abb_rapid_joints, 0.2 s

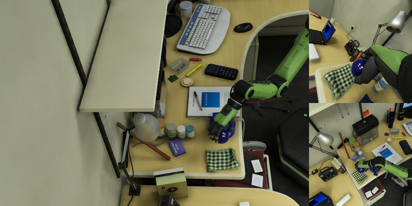R joints 53 -2 77 -77 6, 751 -128 130, 28 9 -96, 96 -6 27, 60, tips 16 9 124, 21 84 125, 4 85 125, -13 79 122. Torso joints 494. Camera 1475 540 1452, -36 -57 -74, -77 63 -12
MoveAbsJ [53.3,-2.1,76.6,-76.8,5.7], vmax, fine, tool0;
g_MoveTo 60.3;
Set_thumb [15.5,9.4,124.3];
Set_index [20.9,84.2,125.3];
Set_middle [3.8,85.1,125.3];
Set_ring [-12.9,79.4,121.7];
Set_torso [493.6];

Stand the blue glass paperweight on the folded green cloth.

MoveAbsJ [58.1,-3.8,62.1,-72.1,1.4], vmax, fine, tool0;
g_MoveTo 45.0;
Set_thumb [16.6,45.4,116.4];
Set_index [19.7,68.1,123.5];
Set_middle [4.8,72.1,123.3];
Set_ring [-11.7,74.7,120.6];
